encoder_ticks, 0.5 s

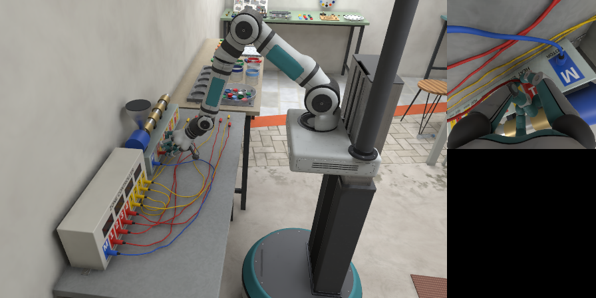R joints 9 46 118 -11 -29 4, 667 -66 46, 71 -1 -71, 71 -1 71, 38, tips 0 28 100, 7 -1 146, 16 21 107, -17 21 107, -11 -1 148. Torso joints 736. Base. Camera 290 1096 872, 9 -82 -56, -99 -11 0
2145,2569,3386,1919,1724,2097,38,0,28,100,7,-1,146,16,21,107,-17,21,107,-11,-1,148,736,0,0,2048

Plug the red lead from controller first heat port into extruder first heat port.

2139,2582,3342,1914,1751,2108,38,0,28,100,3,-1,144,16,21,108,-16,22,108,4,2,139,736,0,0,2048
